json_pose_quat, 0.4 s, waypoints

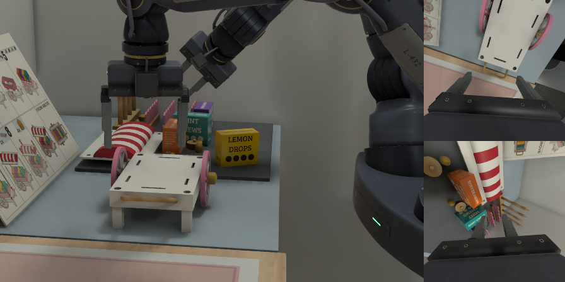R 503 -323 163, 51 -57 -65, 69 -18 70, 35. L 576 106 158, 1 -2 -100, -100 -9 -1, 102. Base. Camera 546 1111 444, -7 -96 -28, -100 7 2
{"right": {"position": [0.503, -0.323, 0.163], "rotation": [0.413, 0.764, 0.491, 0.067], "gripper": 0.035}, "left": {"position": [0.576, 0.106, 0.158], "rotation": [0.002, 0.739, -0.674, 0.011], "gripper": 0.102}, "base": [0.000, 0.000, 0.000]}

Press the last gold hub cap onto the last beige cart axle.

{"right": {"position": [0.533, -0.415, 0.164], "rotation": [0.308, 0.886, 0.334, 0.095]}, "left": {"position": [0.571, 0.120, 0.122], "rotation": [-0.001, 0.649, -0.761, 0.000]}}
